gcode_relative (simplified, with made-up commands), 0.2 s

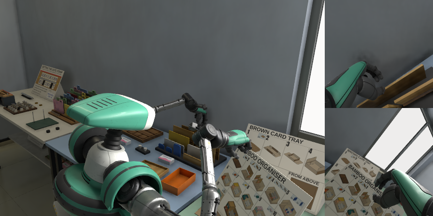R 498 -262 1097, 49 0 -87, 87 0 49, 20, tips 15 30 125, 24 64 126, 6 65 125, -10 40 66, -22 39 59. L 797 337 923, 6 2 -100, -96 -26 -6, 18, tips 15 -30 125, 24 -63 126, 6 -63 125, -10 -41 66, -22 -39 59. Base. Camera -243 -932 1605, 49 81 -33, 86 -51 1

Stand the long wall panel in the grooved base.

T1 G91 G1 X0.0 Y0.0 Z0.0 A0.0 B0.0 C0.0 S19.6
T2 G91 G1 X-1.9 Y0.1 Z-6.6 A0.0 B0.0 C0.0 S17.7
